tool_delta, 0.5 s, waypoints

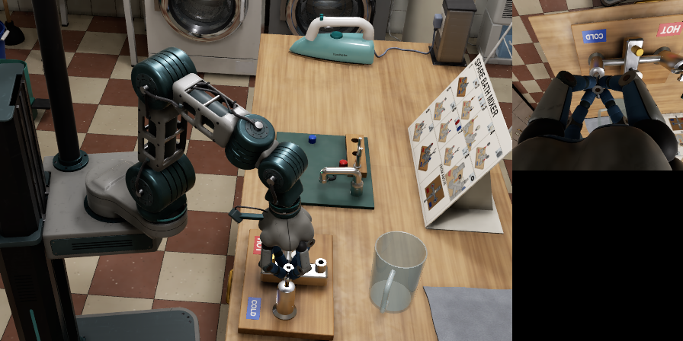R 98 1061 997, 9 100 1, 80 -8 59, 16, tips 0 -17 157, 17 0 157, 0 18 158, -18 0 157. Base. Camera 1221, 2 63 77, 100 -3 0

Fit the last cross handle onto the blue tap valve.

R501499513500500500485t500509496i486501493m500483492r515501493 B500500500
